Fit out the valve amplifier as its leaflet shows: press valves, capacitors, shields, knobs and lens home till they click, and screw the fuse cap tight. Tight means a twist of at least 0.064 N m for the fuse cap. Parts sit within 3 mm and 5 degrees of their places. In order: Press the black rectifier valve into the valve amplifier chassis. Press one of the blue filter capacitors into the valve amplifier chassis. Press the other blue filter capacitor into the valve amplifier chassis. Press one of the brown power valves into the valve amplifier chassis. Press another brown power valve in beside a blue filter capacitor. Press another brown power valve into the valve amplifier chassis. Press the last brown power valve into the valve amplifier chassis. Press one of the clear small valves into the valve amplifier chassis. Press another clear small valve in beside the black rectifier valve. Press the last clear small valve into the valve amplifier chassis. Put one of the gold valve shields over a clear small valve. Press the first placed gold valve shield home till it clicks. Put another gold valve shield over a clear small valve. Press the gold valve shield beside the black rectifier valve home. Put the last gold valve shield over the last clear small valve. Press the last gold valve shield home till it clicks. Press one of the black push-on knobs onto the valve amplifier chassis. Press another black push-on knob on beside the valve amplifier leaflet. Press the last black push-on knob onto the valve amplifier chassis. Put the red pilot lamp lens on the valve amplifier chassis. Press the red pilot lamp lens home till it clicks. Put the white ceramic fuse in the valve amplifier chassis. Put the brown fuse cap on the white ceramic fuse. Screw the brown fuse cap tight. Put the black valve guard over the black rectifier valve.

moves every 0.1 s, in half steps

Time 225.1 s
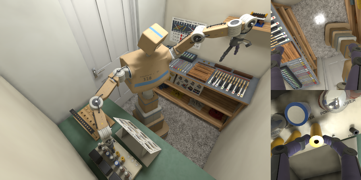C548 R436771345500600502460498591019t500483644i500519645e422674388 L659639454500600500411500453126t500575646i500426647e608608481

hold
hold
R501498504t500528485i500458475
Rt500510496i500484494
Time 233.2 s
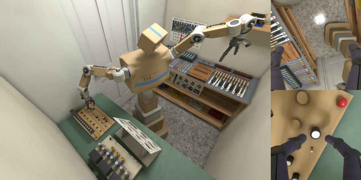C548 R362786462500600500538500592036t500473646i500526647e390670478 L659639454500600500411500453126t500575646i500426647e608608480

R500530500t500506500i500494500
R501524502
R501514502t500506500
R501506502t500506500i500494500
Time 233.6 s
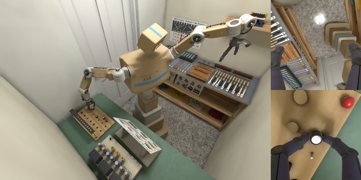C548 R362792462500600500538500592026t500479646i500521647e390676477 L659639454500600500411500453126t500575646i500426647e608608480

Rt500506500i500494500
Rt500501500i500499500
Rt500515493i500478490
Rt500529484i500459475
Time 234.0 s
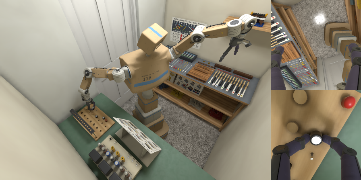C548 R362792462500600500538500592020t500482646i500519647e391676477 L659639454500600500411500453126t500575646i500426647e608608480

Rt500538475i500448460
R501494502
R506482498t500536477
R512470489i500448460
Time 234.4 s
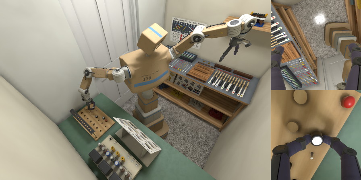C548 R362791461500600500538500592017t500484645i500519646e391675478 L659639454500600500411500453126t500575646i500426647e608608480

R529460466t500535478e499472508
R548460441499498498500e497468500
R562468426499496498500e493476488
R569476416500494500500e490490477
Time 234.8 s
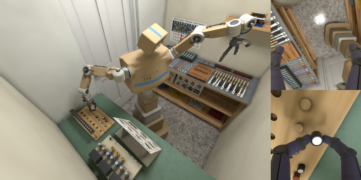C548 R371784451500600500537500593017t500484645i500518646e390669478 L659639454500600500411500453126t500575646i500426647e608608480

R570482413500494500500
R570484413499494498500
R571484412499496498500
R570484413500496500500
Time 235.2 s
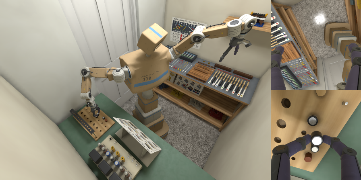C548 R386780432500600500533500594017t500484645i500518646e387669469 L659639454500600500411500453126t500575646i500426647e608608480

R572482413500494500500e486512428
R571482414e491518422
R571482414499496498500e495516414
R569484416499494498500e501512404
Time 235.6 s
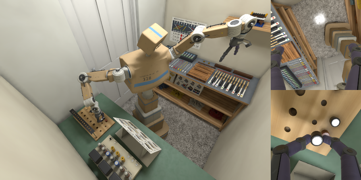C548 R400777414500600500530500595017t500484645i500518646e385672452 L659639453500600500411500453126t500575646i500426647e608608480

R571484414502494499500e507508392
R568482414502494499500e517496382
R570482413500494500500e526482378
R572482413e537482380
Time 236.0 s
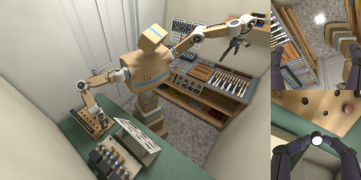C548 R415774395500600500526500597017t500484645i500518646e388672429 L659639453500600500411500453126t500575646i500426647e608608481

R574482415499496498500
R572484416499494498500
R571482414500494500500
R569482416500496500500
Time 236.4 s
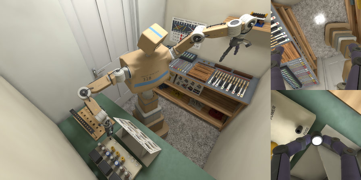C548 R430772377500600500523500597017t500484645i500518646e399670408 L659639453500600500411500453126t500575646i500426647e608608481

R570482413498496501500
R571482414497494500500
R571482414
R571482414500494500500
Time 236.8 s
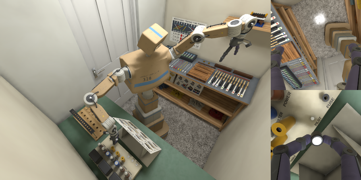C548 R445769359501600500520500598017t500484645i500518646e414669392 L659639453500600500411500453126t500575646i500426647e607608481

R571482414498494501500
R572482413497494500500e606496445
R568484417497496500500
R564488422498496501500
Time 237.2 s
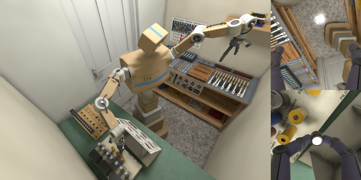C548 R459766340501600500516500599017t500484645i500518646e435668381 L659639453500600500411500453126t500575646i500426647e607607481

R548510444
R531528464498498501500
R512530483
R504520495
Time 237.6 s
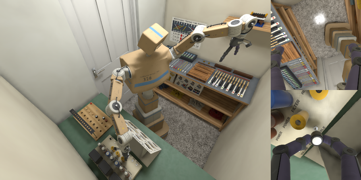C548 R467770331500600501514499599017t500484645i500518646e453675379 L659639453500600500411500453126t500575646i500426647e607607481

R498508501497500500500
R498502504
hold
hold
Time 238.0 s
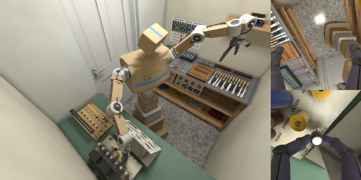C548 R467772331500600500514500599017t500484645i500518646e454676379 L659639454500600500411500453126t500575646i500426647e607607481

Rt500534479i500448459
hold
R498494507
R499494508
R499496508
